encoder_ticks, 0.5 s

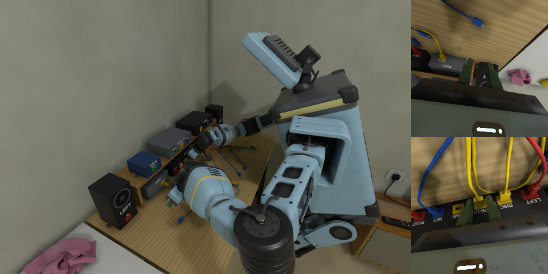R joints 79 -1 -67 67 19 -77 62, 627 33 34, 55 0 -84, 1 100 1, 29. L joints 111 86 -100 127 58 -58 50, 459 407 141, 50 0 -86, 0 100 1, 29. Torso joints 421. Base. Camera 105 805 706, 41 -78 -48, -89 -46 -1
2947,2039,1283,2813,2266,1174,2752,29,3311,3032,909,3492,2704,1393,2620,29,421,0,0,2048

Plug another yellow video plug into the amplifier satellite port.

2946,2039,1283,2815,2265,1173,2752,0,3311,3032,909,3492,2704,1393,2620,29,421,0,0,2048
